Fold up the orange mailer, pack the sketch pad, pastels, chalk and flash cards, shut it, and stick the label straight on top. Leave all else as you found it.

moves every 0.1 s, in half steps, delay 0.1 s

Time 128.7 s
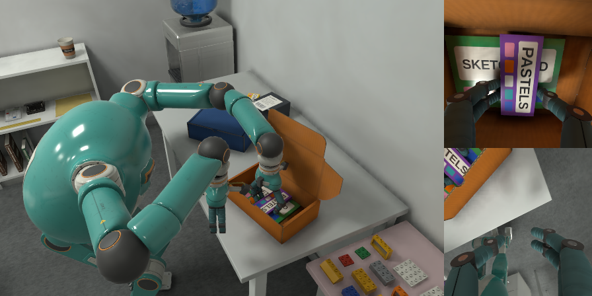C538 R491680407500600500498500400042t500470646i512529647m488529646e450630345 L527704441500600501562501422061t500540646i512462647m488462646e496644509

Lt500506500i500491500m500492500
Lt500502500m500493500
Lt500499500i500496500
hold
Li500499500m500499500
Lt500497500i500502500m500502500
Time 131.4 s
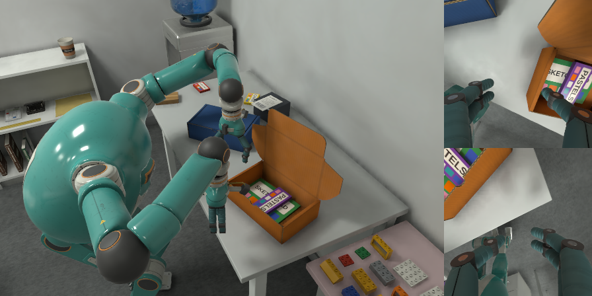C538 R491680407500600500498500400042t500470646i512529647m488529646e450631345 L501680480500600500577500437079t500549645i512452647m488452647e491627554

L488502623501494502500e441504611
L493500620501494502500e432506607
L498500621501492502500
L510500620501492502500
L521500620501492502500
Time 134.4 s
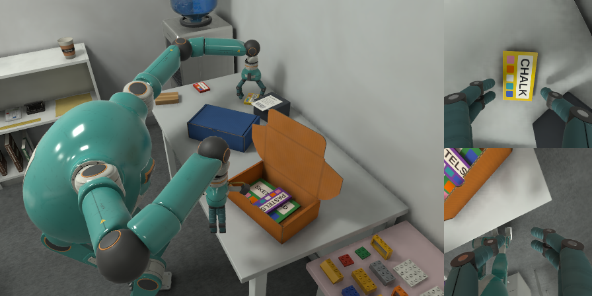C538 R491680407500600500498500400042t500470646i512529647m488529646e450630345 L527706609499600501594501466073t500546645i512455647m488456647e453641602

L500510500t500499500i500501500m500502500
Lt500493500i500506500m500507500
Lt500487498i500512499m500512499
Lt500484498i500514499m500514499
Lt500485497i500514498m500513498
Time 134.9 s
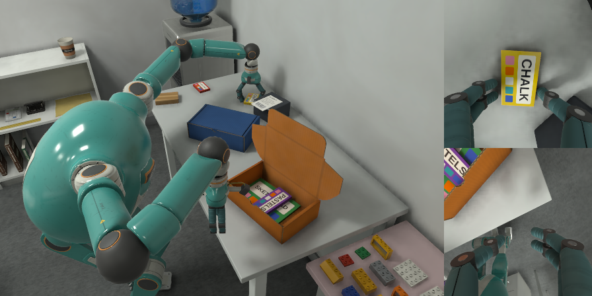C538 R491680407500600500498500400042t500470646i512529647m488529646e450630345 L527707609499600501594501466059t500538645i512461646m488462646e453641602

Lt500486497i500513498m500515498
L502502499
Lt500486497
hold
L502474499
L502422499
L498386497500502500500
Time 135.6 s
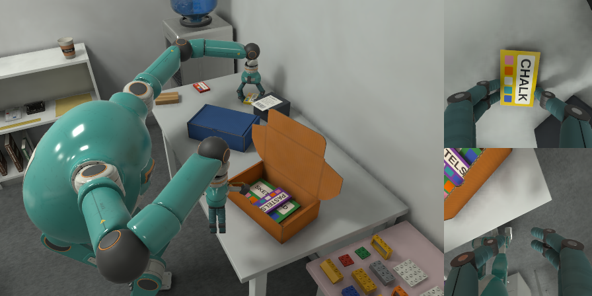C538 R491680407500600500498500400042t500470646i512529647m488529646e450630345 L527706609499600500594501466051t500534645i512466646m488466646e453640602

L493378486
L486406457500504500500
L474454417500506500500
L465488389500508500500
L461498382498510501500
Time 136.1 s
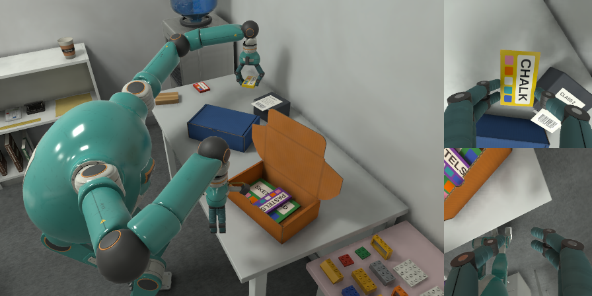C538 R491680407500600500498500400042t500470646i512529647m488529646e450630345 L523680595499600501593501462051t500534645i512466646m488466646e449635603

L460502380498510501500
L461502379498510501500
L461502379498510501500e513490491
L461500379498510501500e523490487
L463500378498510501500e534494482
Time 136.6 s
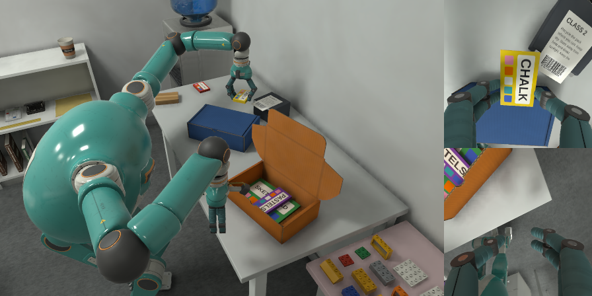C538 R491680407500600500498500400042t500470646i512529647m488529646e450630345 L513680566500600501589501454051t500534645i512466646m488466646e449633602

L462502381498510501500e544494476
L462502381498510501500e551492469
L462500381498510501500e557490463
L464500380498508501500e567488449
L471500380498504501500
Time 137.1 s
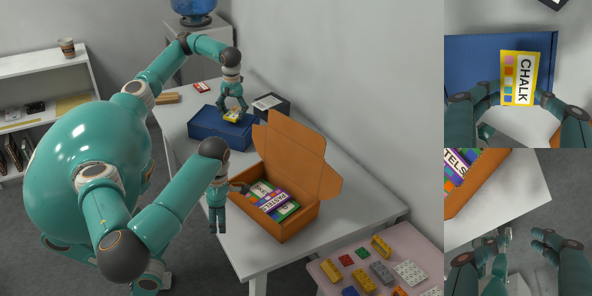C538 R491680407500600500498500400042t500470646i512529647m488529646e450630345 L503680533500600501584501446051t500534645i512466646m488466646e462631595

L482500378498498501500
L494498375498492501500
L504498375498486501500e572486398
L510500376500482500500e561484393
L515500378500482500500e552488389
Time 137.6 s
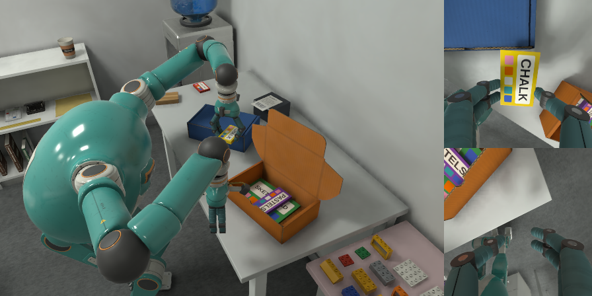C538 R491680407500600500498500400042t500470646i512529647m488529646e450630345 L499680499499600501586501449051t500534645i512466646m488466646e483628572

L518500378497484499500e542494386
L527500381499494498500e532496385
L541502384499508498500e525502381
L555502390499526498500
L568504400499542498500
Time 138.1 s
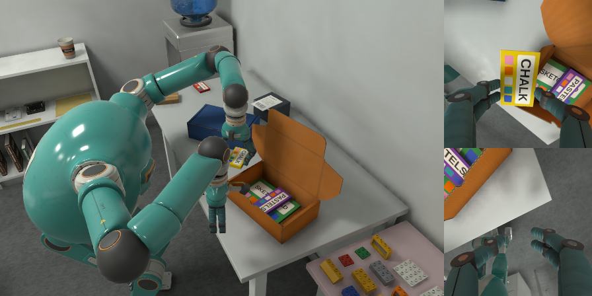C538 R491680407500600500498500400042t500470646i512529647m488529646e450630345 L506681466499600501590502456051t500534645i512466646m488466646e494626539

L574504408499548498500
L572504419499548498500
L565502428499544498500
L539500458499528498500
L514500488
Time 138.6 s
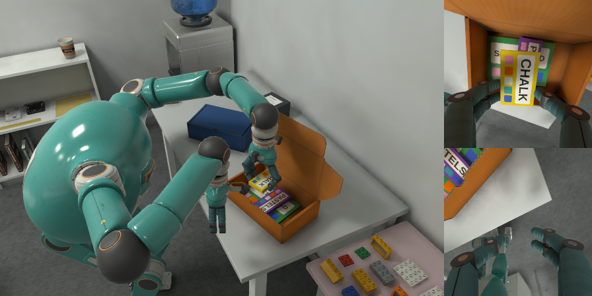C538 R491680407500600500498500400042t500470646i512529647m488529646e450630345 L524682441498600501566502425051t500534645i512466646m488466646e493632508

L505498504
hold
L503506501
L508534504499498498500
L513562508
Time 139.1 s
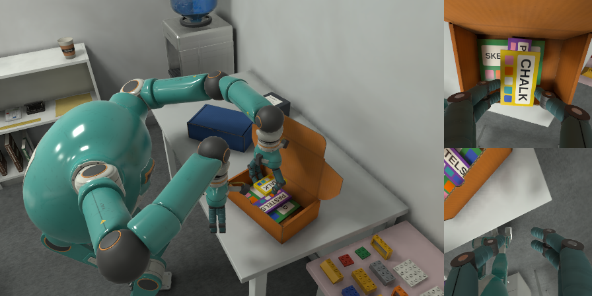C538 R491680407500600500498500400042t500470646i512529647m488529646e450630345 L525682439499600501562501422051t500534645i512466646m488466646e493633506

L510576508500498500500
L502576503
L500554500
L500528500t500489498i500508499m500510499
L500510500t500496500i500503500m500503500
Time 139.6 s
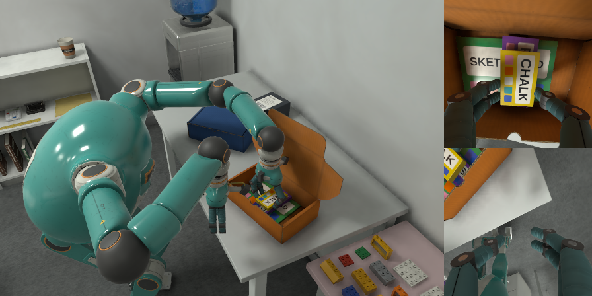C538 R491680407500600500498500400042t500470646i512529647m488529646e450630345 L527700441499600500563501423051t500534645i512466646m488466646e495642508

Lt500501500i500499500m500499500
L500502500t500502500i500498500m500498500
Lt500503500i500497500m500497500
Lt500504500i500496500m500496500
Lt500506500i500494500m500494500
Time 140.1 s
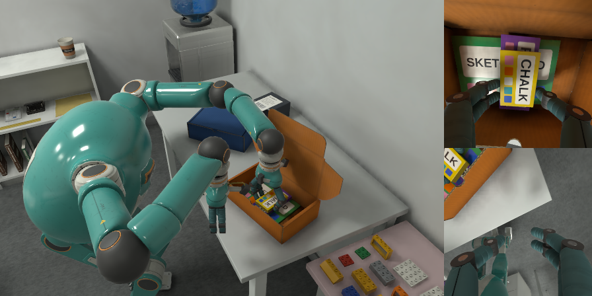C538 R491680407500600500498500400042t500470646i512529647m488529646e450630345 L527701441499600500563501423058t500538645i512463646m488463646e496643508

hold
Lm500497500
Lt500502500
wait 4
L499500503
hold
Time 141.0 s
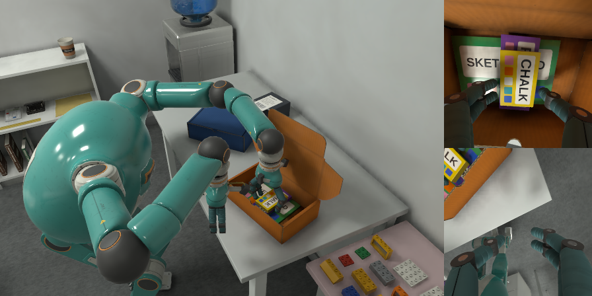C538 R491680407500600500498500400042t500470646i512529647m488529646e450630345 L527701441499600500563501423068t500543645i512458646m488458646e496643508

hold
hold
L497446495
L489396498t500504500i500496500m500496500
L467398519t500507500i500493500m500493500
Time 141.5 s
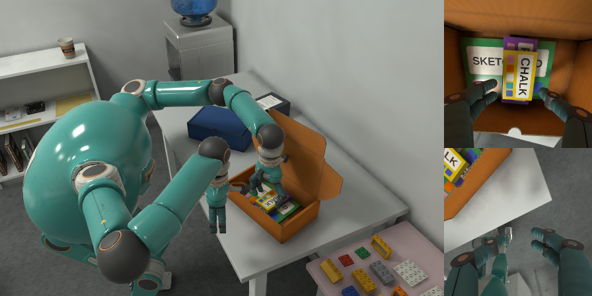C538 R491680407500600500498500400042t500470646i512529647m488529646e450630345 L527693440499600500563500423068t500543645i512458646m488458646e495640508

L448430548501500502500m500494500
L434464574
L423488591e505478614
L421502598e498484616
L422502599501498502500
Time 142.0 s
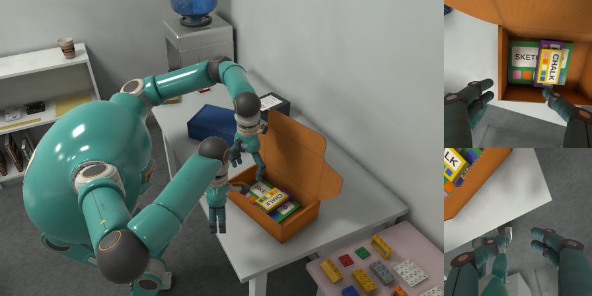C538 R491680407500600500498500400042t500470646i512529647m488529646e450630345 L510680458500600500563500422081t500550645i512452646m488452646e495629528

L431502606501492502500
L442502612499486503500
L457504620501480504500
L469502623502476503500
L476502624501474502500e437500616
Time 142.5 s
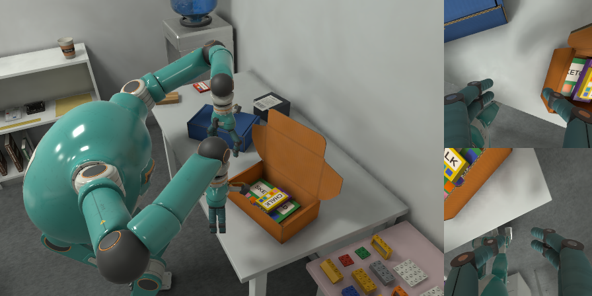C538 R491680407500600500498500400042t500470646i512529647m488529646e450631345 L494680492500600500574500432081t500550645i512452646m488452646e486628566

L477502625501472502500e423500615
L479502624501472502500e413506608
L479500624501472502500e401510601
L480500623501472502500e390510591
L480500623501472502500
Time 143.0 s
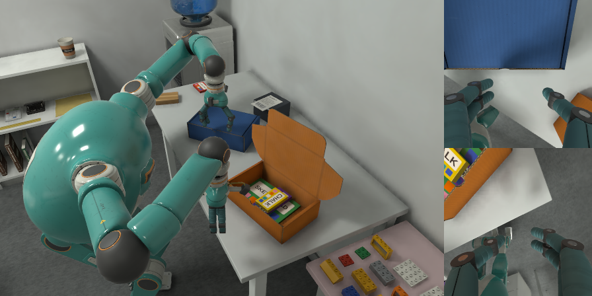C538 R491680407500600500498500400042t500470646i512529647m488529646e450630345 L489680523500600500588500452081t500550645i512452646m488452646e466629590

L480500623501472502500
L480500623500472500500
L480500623502472499500
L479500624503472501500
L479500624501472502500e392510514
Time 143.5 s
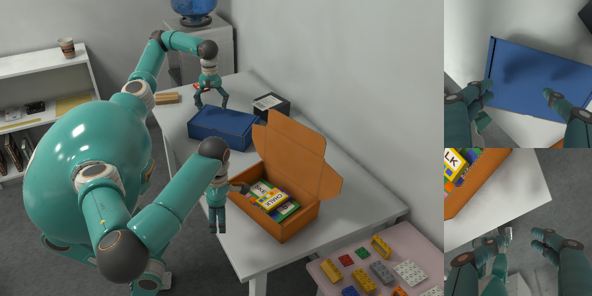C538 R491680407500600500498500400042t500470646i512529647m488529646e450630345 L483680557499600500597501477081t500550645i512452646m488452646e432632607

L480500623500470500500e407510504
L480500623502472499500e418510499
L480500623503472501500e433508496
L480500623503472501500e448504494
L480500623503472501500e460502493
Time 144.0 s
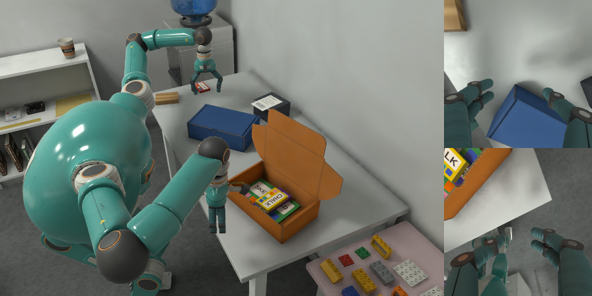C538 R491680407500600500498500400042t500470646i512529647m488529646e450630345 L477680591499600499600501505081t500550645i512452646m488452646e407635608

L479500624502472499500e470500494
L480500623502472499500e483500497
L480500623501472502500e497498499
L480502623501470502500e508498502
L480502623503472501500e518496502
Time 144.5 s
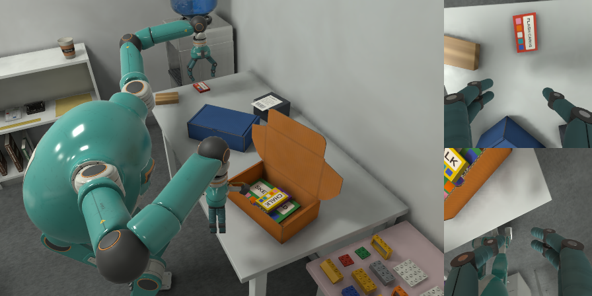C538 R491680407500600500498500400042t500470646i512529647m488529646e450630345 L471680625499600499595502531081t500550645i512452646m488452646e400635607

L482500615503474501500e527498504
L490500569502484499500
L500500522
L503498501503500501500
hold
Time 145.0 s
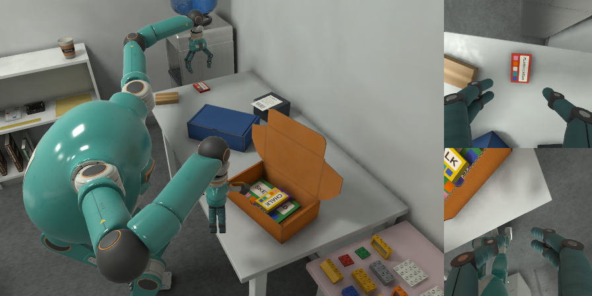C538 R491680407500600500498500400042t500470646i512529647m488529646e450630345 L468680645499600499589501546081t500550645i512452646m488452646e404634608

L504506499t500499500i500501500m500501500
L504540499
L504574499
L504588499
L506586498499502498500e502512503
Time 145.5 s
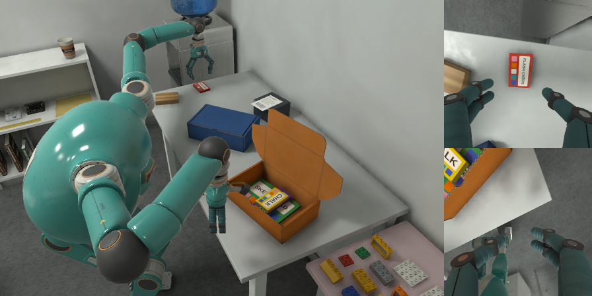C538 R491680407500600500498500400042t500470646i512529647m488529646e450630345 L469691645498600500589502546080t500549645i512452646m488452646e404635608

L503572498t500496500i500504500m500504500e502514503
L502554499t500497500
L500536500t500500501i500501500m500501500
L500522500t500496500i500504500m500504500
L500510500t500498500i500502500m500502500
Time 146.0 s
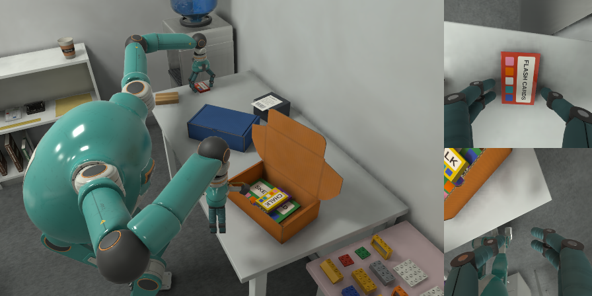C538 R491680407500600500498500400042t500470646i512529647m488529646e450630345 L469707645499600499589501545075t500547645i512455646m488455646e405637608

Lt500496500i500505500m500504500
Lt500490500i500510500m500510500
Lt500484498i500515499m500515499
Lt500483498i500514499m500514499
Lt500485498i500514499m500514499
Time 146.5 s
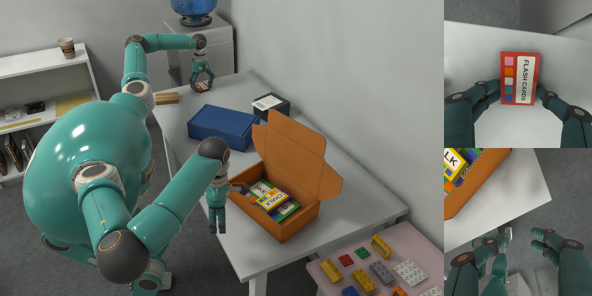C538 R491680406500600500498500400042t500470646i512529647m488529646e450630345 L469707644499600499589501545054t500536645i512465646m488465646e405637608

Lt500486498i500514499m500514499
hold
Lt500485497m500513498
Li500513498
R507496503503502501500t500496500i500504500m500504501 L501498502
R537482512523510506500t500489500i500511500m500511501 L501454502
R568468520544520512500i500510500m500510500 L502404499e491494497
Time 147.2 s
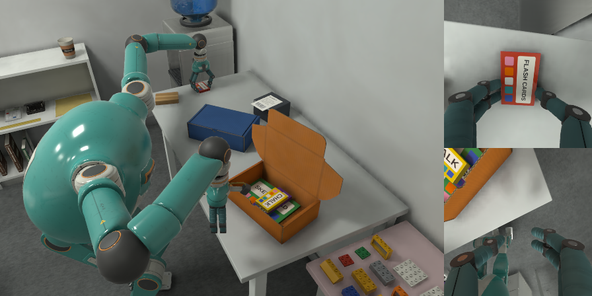C538 R494678408498600507494507400050t500466646i512533647m488533647e450631345 L469703645499600499589501545052t500535645i512467646m488467646e405636608

R581462521552526514500 L502382492e496492498
R585460523555526514500 L510388482500502500500e506490498
R584462526555526514500 L530428447501506502500e512490500
R584462526554526513500 L549470410501510502500e517500503
R583462524554526513500 L555492394500512500500
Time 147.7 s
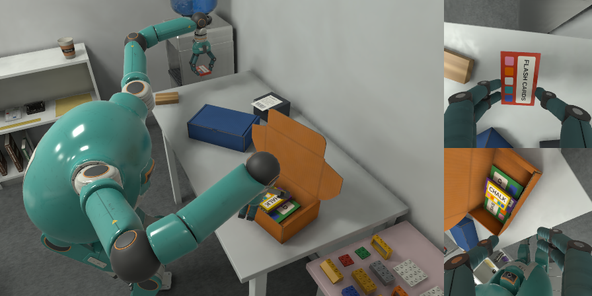C538 R517667416493582557468552421063t500459646i512539647m488539646e457634347 L475680633499600500591501541052t500535645i512467646m488467646e406634608

R583464524554526513500 L558498392498512501500
R581464525554526513500 L558500392498512501500
R582464527555526514500 L558500392497512499500
R581464528555526514500 L557500393499512498500
R574468525551524512500 L556500392500514500500
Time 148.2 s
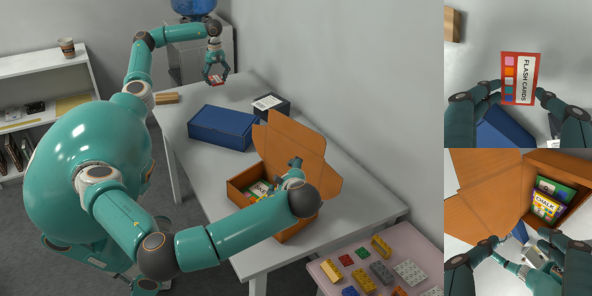C538 R540656424502542591445576466063t500459646i512539647m488539646e467643352 L491680603499600500595501530052t500535645i512467646m488467646e417633608

R546480515530516506500 L557500393498512501500
R515494505511506502500e502500503 L557500393498512501500e544500498
Re497494499 L555500394499512498500e584502486
L558500388498514501500e596504478
L562498390500514500500
